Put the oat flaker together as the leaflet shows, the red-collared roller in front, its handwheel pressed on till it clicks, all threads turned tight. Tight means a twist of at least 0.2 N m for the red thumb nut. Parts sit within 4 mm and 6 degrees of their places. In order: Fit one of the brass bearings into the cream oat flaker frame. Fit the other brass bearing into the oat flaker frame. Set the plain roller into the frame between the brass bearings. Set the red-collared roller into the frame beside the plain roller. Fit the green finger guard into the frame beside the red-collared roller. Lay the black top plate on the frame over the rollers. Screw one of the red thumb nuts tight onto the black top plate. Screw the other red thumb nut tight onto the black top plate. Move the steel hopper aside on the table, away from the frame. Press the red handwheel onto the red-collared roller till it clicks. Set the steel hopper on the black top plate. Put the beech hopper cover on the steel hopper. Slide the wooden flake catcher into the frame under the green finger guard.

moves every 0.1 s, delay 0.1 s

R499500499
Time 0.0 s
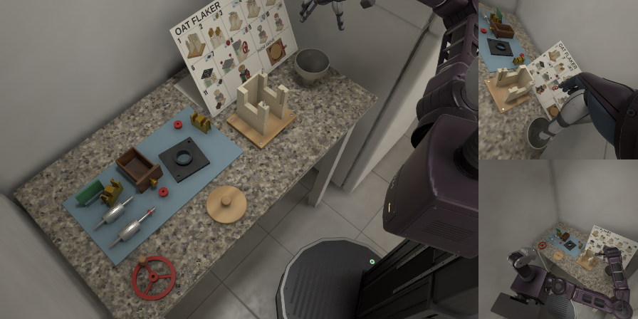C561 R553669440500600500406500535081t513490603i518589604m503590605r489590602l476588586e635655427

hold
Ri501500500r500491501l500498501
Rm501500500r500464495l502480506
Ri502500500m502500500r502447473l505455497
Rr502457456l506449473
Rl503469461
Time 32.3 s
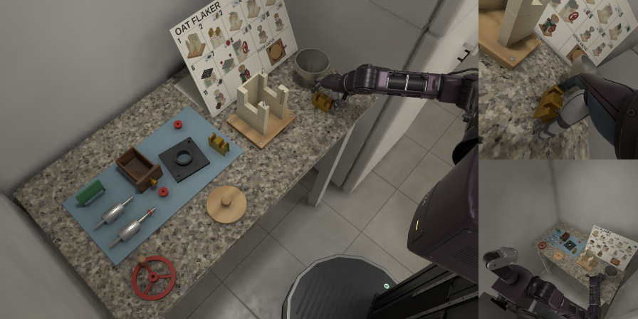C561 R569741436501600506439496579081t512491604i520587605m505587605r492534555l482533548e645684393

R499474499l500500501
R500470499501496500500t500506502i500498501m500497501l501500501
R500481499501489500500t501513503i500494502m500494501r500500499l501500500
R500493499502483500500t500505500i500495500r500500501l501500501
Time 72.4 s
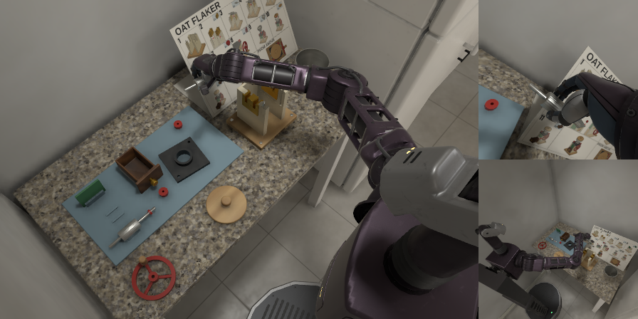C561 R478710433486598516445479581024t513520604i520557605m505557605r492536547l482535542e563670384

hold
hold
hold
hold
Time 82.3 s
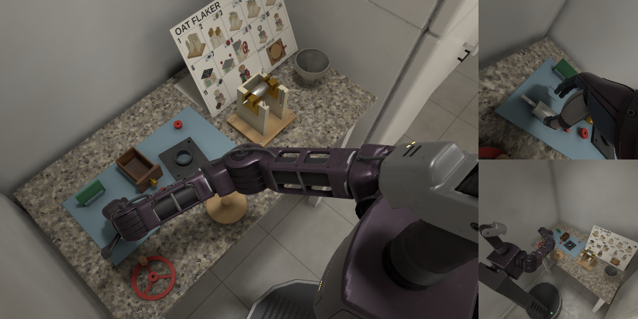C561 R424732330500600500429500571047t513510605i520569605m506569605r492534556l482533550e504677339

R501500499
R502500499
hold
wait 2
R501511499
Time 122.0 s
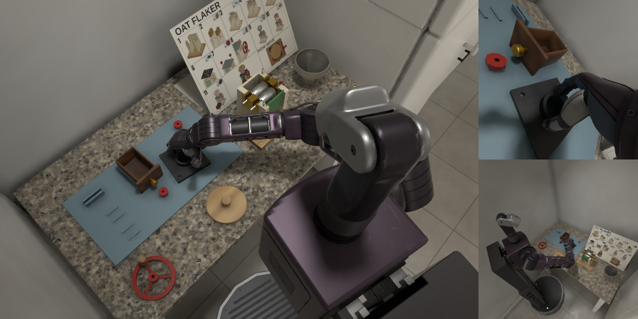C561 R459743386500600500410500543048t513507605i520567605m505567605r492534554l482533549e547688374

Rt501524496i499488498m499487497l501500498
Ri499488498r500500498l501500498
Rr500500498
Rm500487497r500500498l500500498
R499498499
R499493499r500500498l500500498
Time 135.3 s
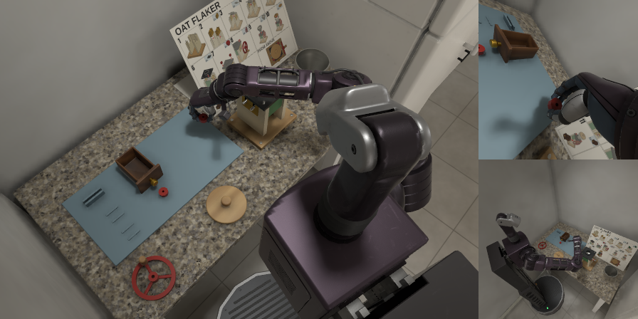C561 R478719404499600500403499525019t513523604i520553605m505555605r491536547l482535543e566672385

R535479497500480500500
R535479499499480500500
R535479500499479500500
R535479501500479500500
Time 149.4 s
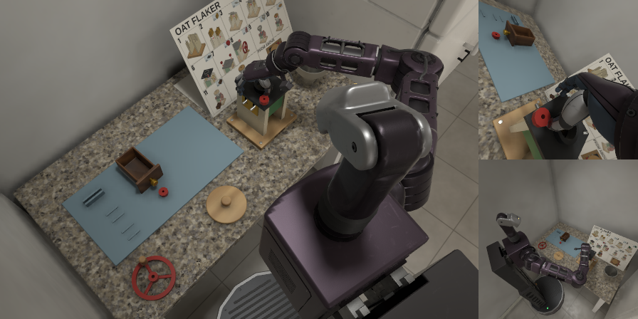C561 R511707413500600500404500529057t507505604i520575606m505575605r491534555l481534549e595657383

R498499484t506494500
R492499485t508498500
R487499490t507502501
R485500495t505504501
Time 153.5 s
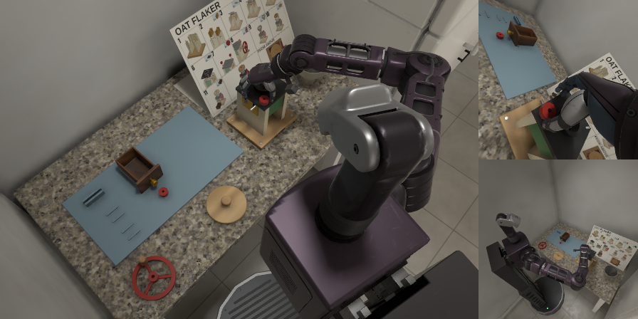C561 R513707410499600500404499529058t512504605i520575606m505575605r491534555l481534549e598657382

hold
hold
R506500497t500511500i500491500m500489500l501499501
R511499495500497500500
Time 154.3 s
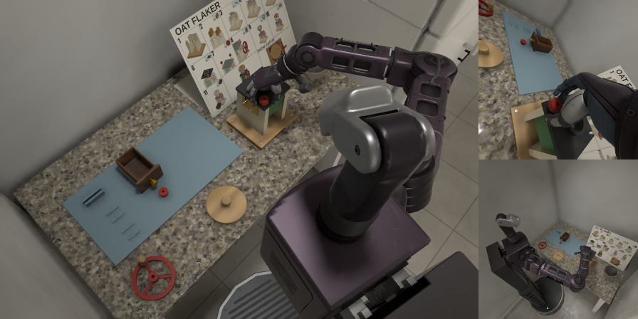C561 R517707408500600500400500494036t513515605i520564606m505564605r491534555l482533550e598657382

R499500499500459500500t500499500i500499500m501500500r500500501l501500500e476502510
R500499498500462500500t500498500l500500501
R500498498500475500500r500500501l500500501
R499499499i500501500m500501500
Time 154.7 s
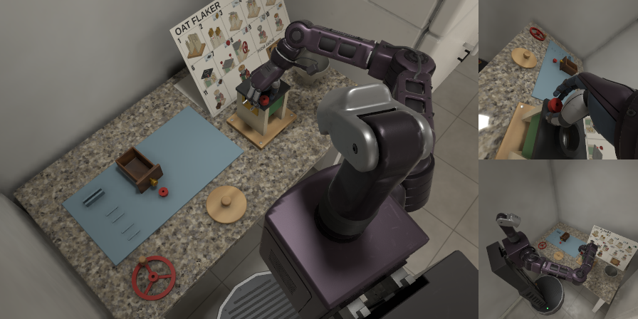C561 R517707408500600499415500447035t513516604i520563606m506564605r491534556l482533550e589658386

R500499499501498500500
Rt500505500i500494499m499495500
hold
R499500499i500495500m500495500
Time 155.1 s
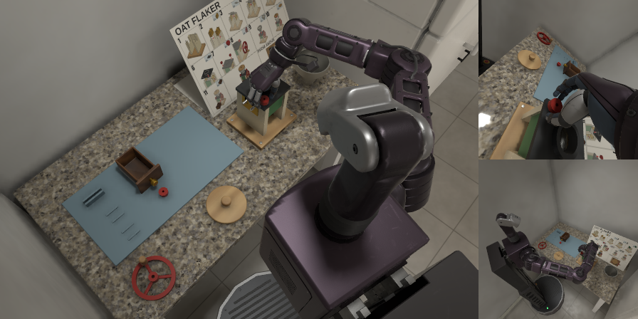C561 R517707408500600500416500445028t513519604i520559605m505560605r491534556l482533550e589658386

Rt500503500i500496500m500495500
Rt500503500i500496500m500495500
Rt500498500i500496500m500495500
Ri500496500m500495500
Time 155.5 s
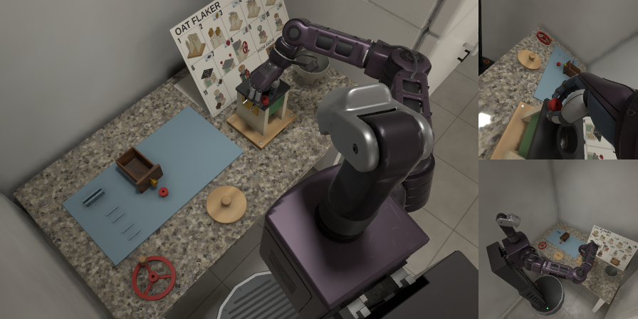C561 R517707408500600500416500445022t513520604i520555605m505555605r491534556l482533550e588658386

Rt500504499i500499499m500499499
Rt501514497i499496498m500495497r500500498l500500498
Rt501521494i499493497m500492496l501500498
R500499499500504500500t501519495i499492498r500500497l501500498
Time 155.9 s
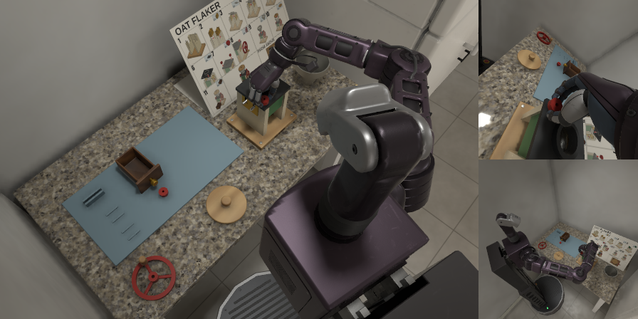C561 R517707408500600500416500445019t513522604i520554604m505554605r491534554l482533549e588658386

R499499499500522500500i499491498m499491497l501500498
R499499499500542500500m499490496r500500498
R500499499500551500500t501519494i498491497r500500498l500500498
R499500499500551500500t501520494m500489496r500500498l500500498
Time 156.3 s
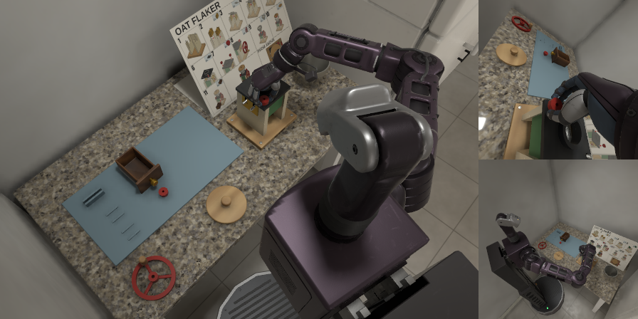C561 R517707408500600500400500491018t513523604i520553605m505554605r492534552l482533547e597657382

R499500499500549500500i498490497r500500498
R499500499500549500500r500500498l500501498
R499500499500551500500
R499500500500554500500t504520494i499491497m499489495r500501498l500501498
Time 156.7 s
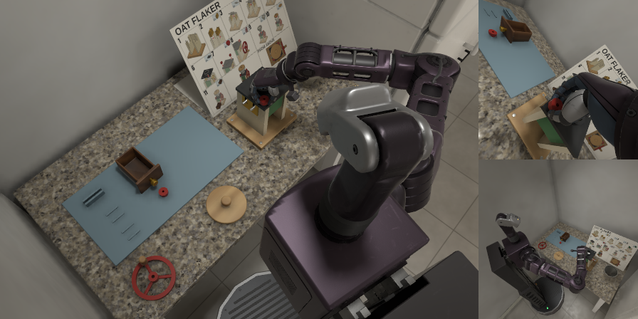C561 R516707408501600499418501557018t511523604i519553605m506555605r492534550l482534544e601657380

R499499500501546501500
R500499500501526501500
hold
Rt504520493r500501499l500501499
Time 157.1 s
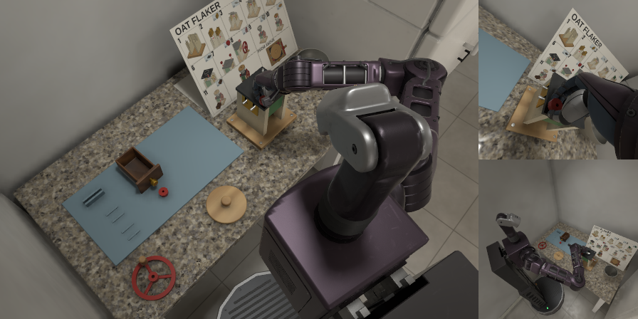C561 R516707408499600500448499585018t512522604i520552605m505554605r492535548l482534543e597661381

hold
Rt502512497i499495499m500494498
Rt500501500i500499500m500499500r500499501l500499501
Rt500498500i500502500m500502500
Rt500496500i500504500m500504500
Rt500493500i500509500m500509500r500500501l500500501
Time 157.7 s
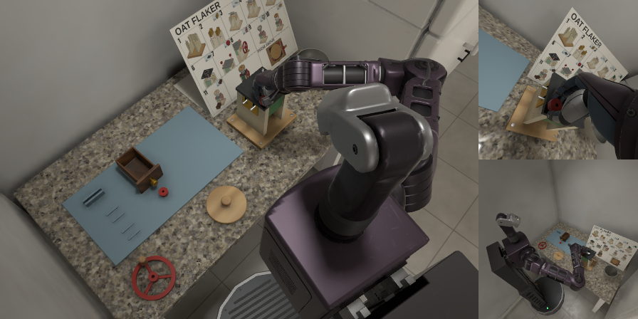C561 R517707409499600500448500585024t512520604i520555605m505556605r492534548l481534543e597661381

Rt501494500i500509500r500499502l501498502
Rt501497500i500506500m500505500r500499505l501499504
hold
Rr500500502
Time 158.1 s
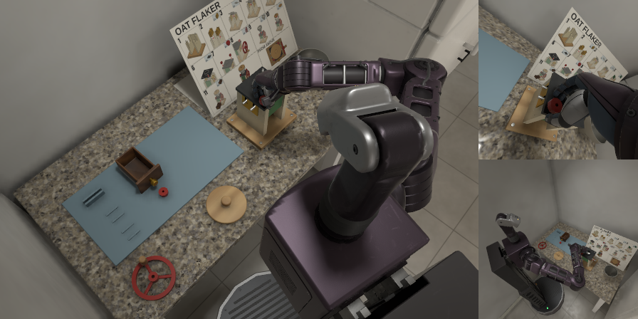C561 R517707408499600500448500585036t513515604i520563605m505564605r492533553l482533547e597661381

Rr500500502l500500501
R499500499500492499500l500500501
R499500498500475499500l500500501
R500500498500460500500r500501501l500500501
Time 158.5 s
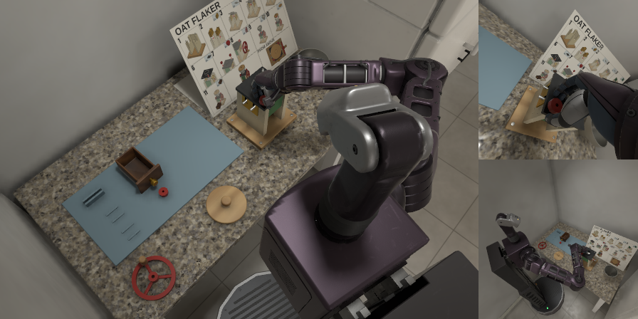C561 R516707408501600500436501577036t513515604i520563605m505564605r492533554l482533548e598660381

R501500499500453500500l500500502
R500499499500453500500
R499499499500453501500
R498499499500453501500
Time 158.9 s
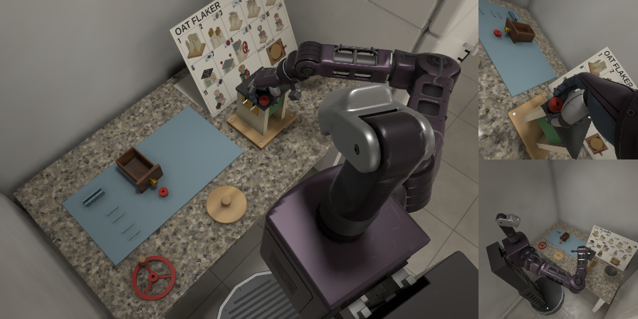C561 R517707408501600500402501522036t513515604i520563605m505564605r492534555l482533550e601656381

R499499499500452501500
R499499499500452500500
R499499499500452500500
R499499498500461500500e471499511
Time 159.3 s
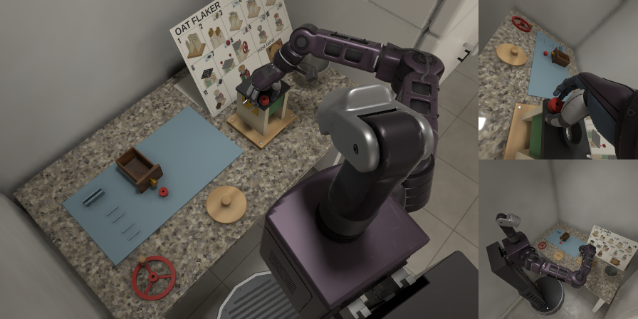C561 R517707408500600500410500456036t513515604i520563605m505564605r492534555l482533550e591658385

R499499498500478500500
hold
hold
hold
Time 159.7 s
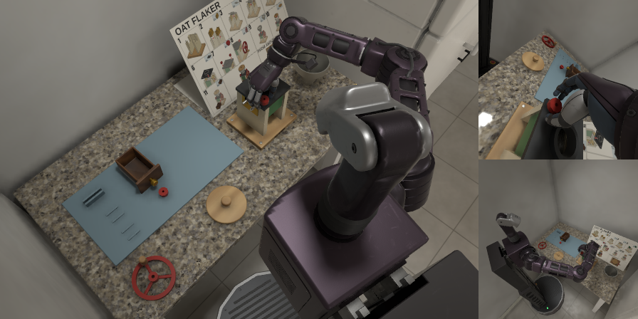C561 R517707408500600500421500439036t513515604i520563605m505564605r492534555l482533550e587657386

hold
Rt500505500i500495500m500495500
hold
Rt500505500i500495500m500494500
Rt500504500i500495500m500494500
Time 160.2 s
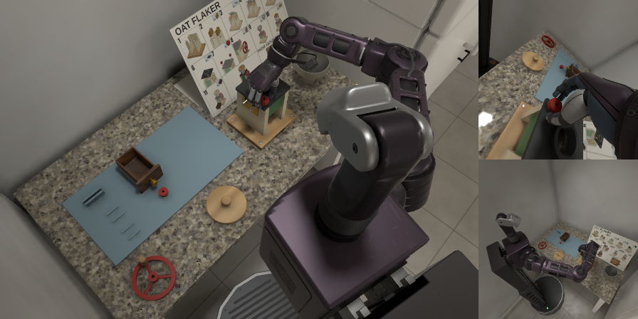C561 R517707408500600500420500440028t513519605i520559605m505560605r492534555l482533550e587657386

Rt500504500i500495500m500494500
Rt500499500i500495500m500494500
Ri500495500m500499500
Rt500506499i499498500m500497499
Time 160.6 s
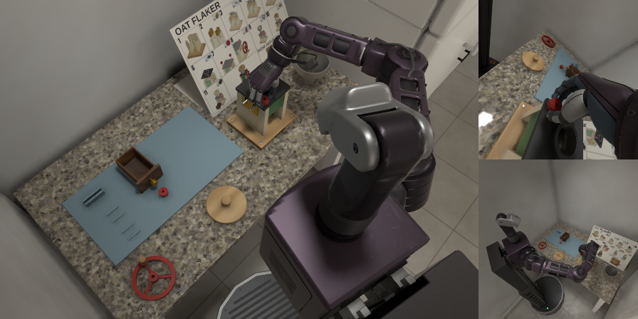C561 R517707408500600500420500440022t513519605i520554606m505554606r492534555l482533550e587657386

Rt501519495i499494498m500493496r500500498l500500498
Rt502528490i498489495m499488494l501500498
R500499499500502500500t502522493i499491497m499490496r500500497
R499499499500513500500i498491497l501501498
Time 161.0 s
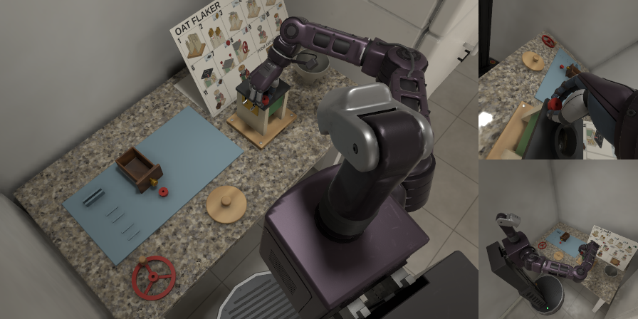C561 R517707408500600500420500440018t513523604i520553605m505554605r492534553l482533548e587657386

R499499499500527500500t501520494r500500498
R499499499501535500500t502521493i498490497m500489495r500500498l500500498
R499499500501536500500t505524491i498489496m500486494r500500498l500500498
R498499501500524501500t509527490i498489496m499484493r500500498
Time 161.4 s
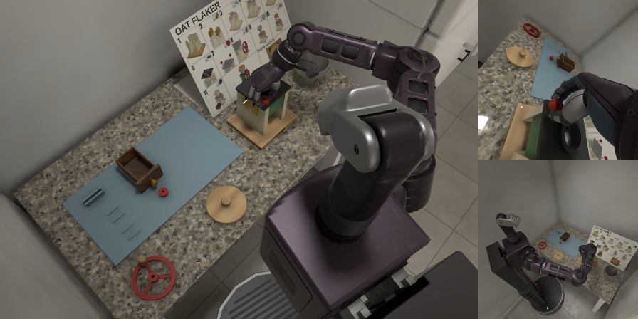C561 R517707408501600500404501473018t507523604i520552605m506555606r492534551l483533546e596656383

Rt511528489m498482492r499500498l500500498
Rt511528489m498483492r499500498
R499499500r500501498l500501498
R499499500
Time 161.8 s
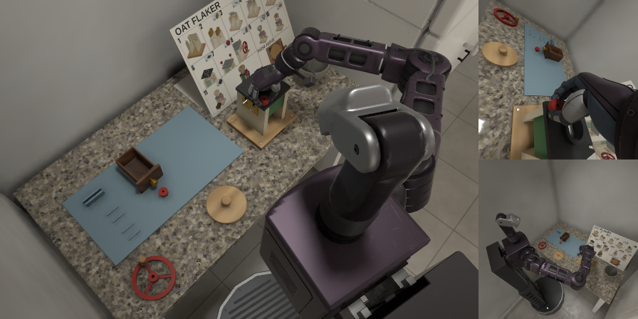C561 R517707408500600500401500487018t511523604i520552605m504554605r491534549l482534544e597656382

R499499500500503500500e503494500
R499499500500518500500e508492498
R499499501500535499500i498488495m501485493r499501499l500501500
R499499500501533500500
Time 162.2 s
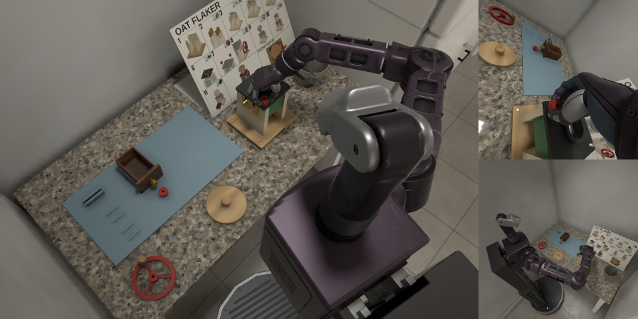C561 R517707408500600500400500502018t511523604i520552605m504554605r492535548l482535543e600654382

R499499500501518501500
hold
hold
R500499501500504500500t510529488i498489496m498484492
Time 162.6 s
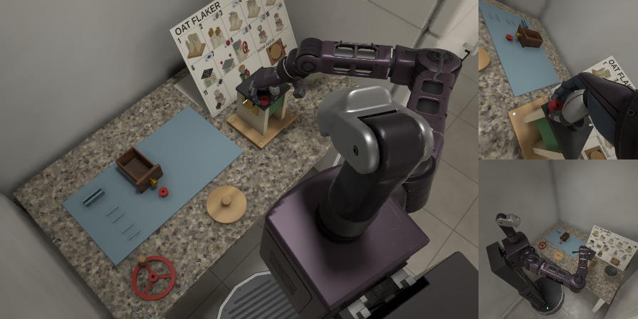C561 R516707408500600500403499525018t509523604i520551605m507554606r491536547l482535543e601654381

R500499500499519499500e503507497
R500499501499535499500
R499499501500533500500t511528488m498482492
R500499501501518501500
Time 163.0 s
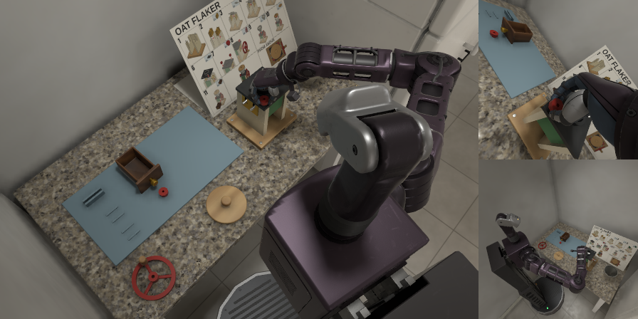C561 R516707408500600499415501553017t508523604i521551605m507556606r491536547l482535543e601657380

R500499501t514528488m498481491
hold
Rt515528488
R500499501500515499500
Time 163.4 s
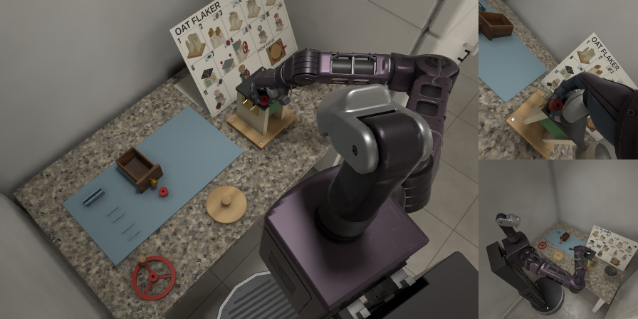C561 R516707408499600500420499560017t508523604i521551605m510555606r491536547l482535543e601657380

R500500501500536499500t516529487m494480490
R500499501500536500500
R501499502500519500500
R501499502500506500500t517529487i496489495m504486494
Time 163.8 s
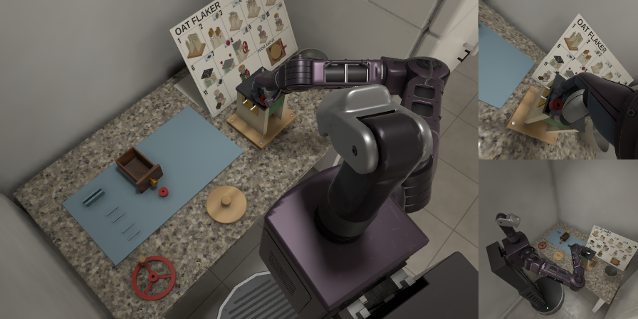C561 R516707408500600500446500584016t509524604i521551605m499553605r491536547l482535543e597660382

hold
hold
Rt513526489m501487494
Rt505513497i499493498m499495498
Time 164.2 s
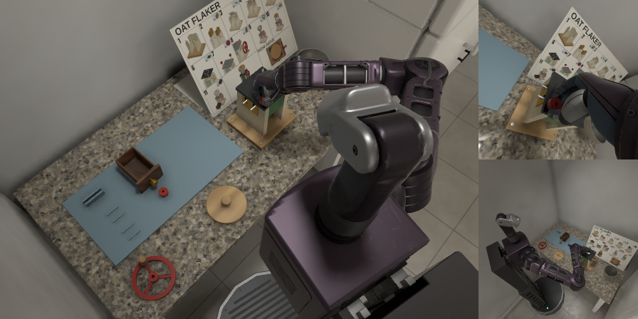C561 R517707409500600500448500585018t513523604i520554605m504552605r491536547l482535543e597660382

Rt497500500i501499500m499502501
Rt498498500i501501500m499504501
Rt499497499i501503500m499506500
Rt501492500i500510500m500510500r500499502l500500501
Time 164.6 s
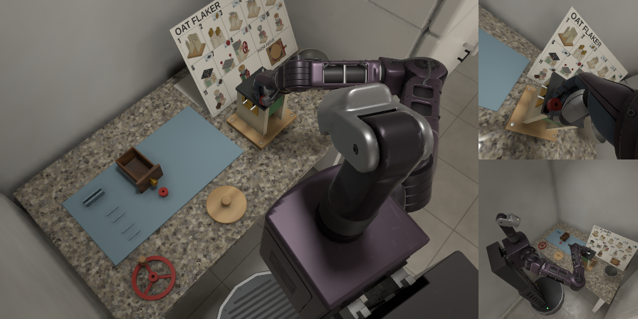C561 R517707409500600500448500585022t510520604i521555605m503555606r491536547l482535543e597660382

Rt502492500m501511500r500498505l500498504
Rt502496500i499506500m501510499r500500504l500499503
Rm502508500r500500502l501498504
Rt501501500i499500500m502506500r500500502l501499503
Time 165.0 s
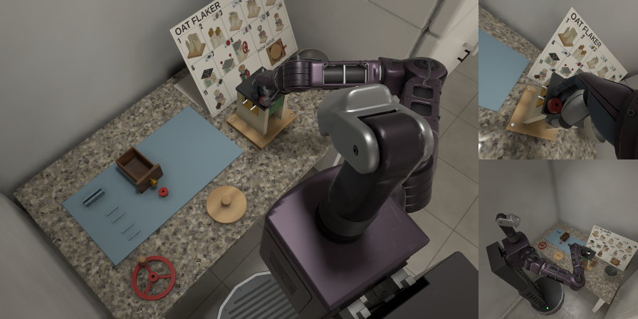C561 R517707408500600500448500586038t512514604i521564605m504564604r491535551l481534546e597660382

Rm502504500
Rm502503501r500500502
Rr500500502l500500501
Rm500501501l500500501
hold
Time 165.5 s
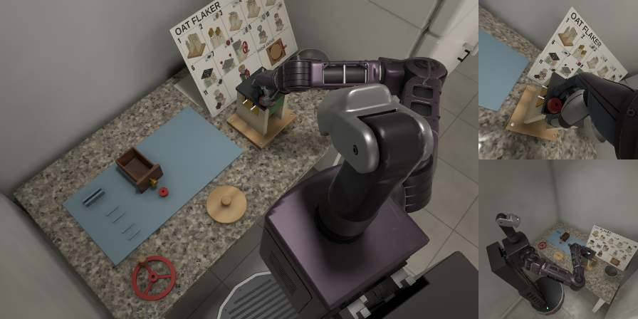C561 R517707409500600500448500586038t512514604i520564605m507567605r491534554l482533550e597660382

Rm499500500r500500501
R499490499m499499500
R499476499
R499471499500495500500m499498500
R498476498500488500500t500499500i500501500
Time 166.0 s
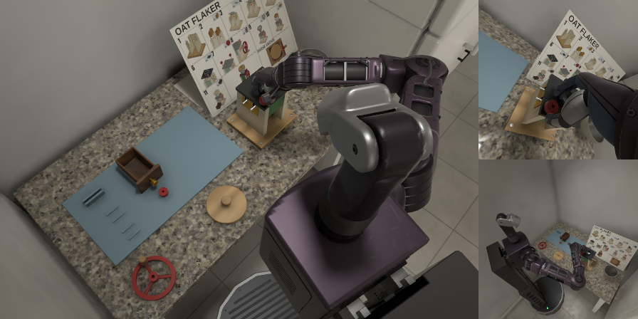C561 R517701409500600500448500585038t512514604i520564605m506566605r491534555l482533550e597657382

R497481498500483500500
R496483498500482500500i500502500
R493485497500482500500i500501500
R490488495500482500500t500499500i500501500m500501500
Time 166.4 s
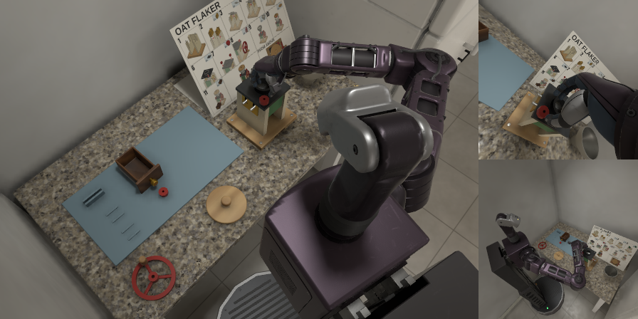C561 R516693408500600500429500571039t512514604i520565605m505565605r491534555l482533550e599653382

R486493494500482500500i500501500
R484498494500482500500t501498500
R484503494500482500500i500501500m500501500
R486506494500482500500
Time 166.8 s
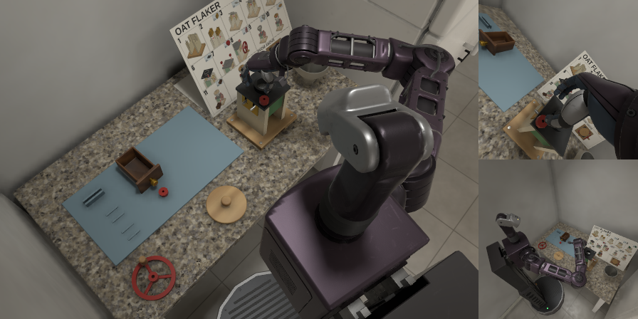C561 R510691406500600500414500550041t513513604i520566605m505566605r491534555l482533550e596653384

R486508494500482500500e490500504
R486509494500482500500
R486510494500482500500
R487511494500482500500
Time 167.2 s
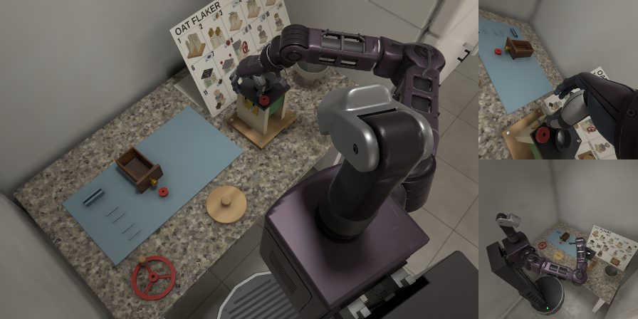C561 R504694404500600500403500526042t513512604i520566605m505567605r491534555l482533550e591654386

R488510495500482500500
R489511495500482500500
R492508496500487500500
hold
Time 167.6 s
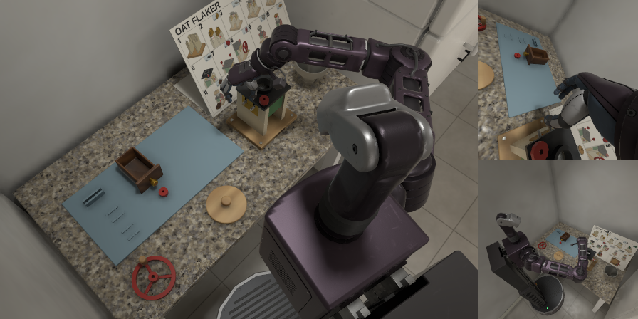C561 R500699403500600500400500501042t513512604i520566605m505567605r491534555l482533550e586657387

hold
R500499498
hold
B500499504
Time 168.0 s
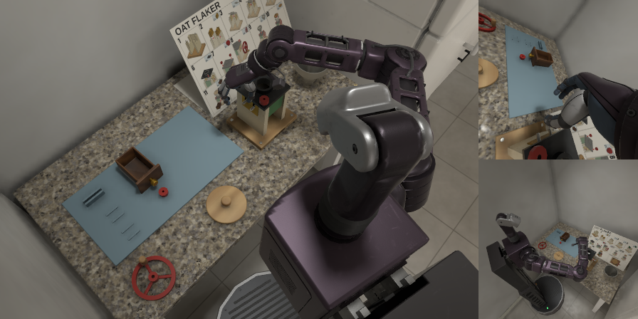C561 R499699403500600500400500499042t513512604i520566605m505567605r491534555l482533550e586657387

B499495513
B499490525
B499486537
R501500500 B499482548
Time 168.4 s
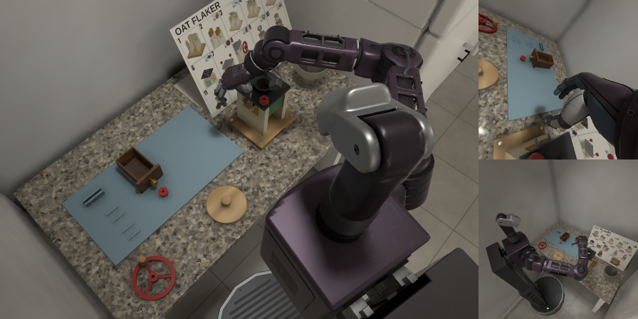C561 R496699402500600500400500494042t513512604i520566605m505567605r491534555l482533550e582657391

B498478557
B498475566
B498472573
B499471578
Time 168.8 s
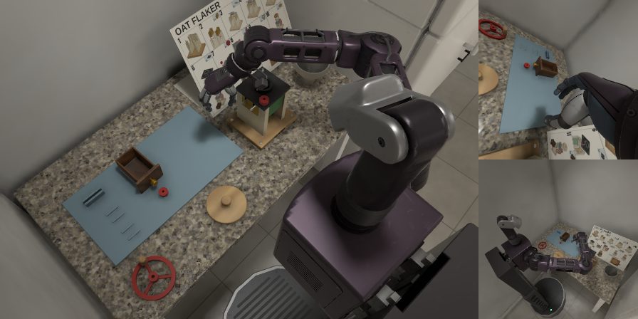C561 R484699397500600500403500477042t513512604i520566605m505567605r491534555l482533550e570657402

B499470580
B499469581
B498469582
B498470580
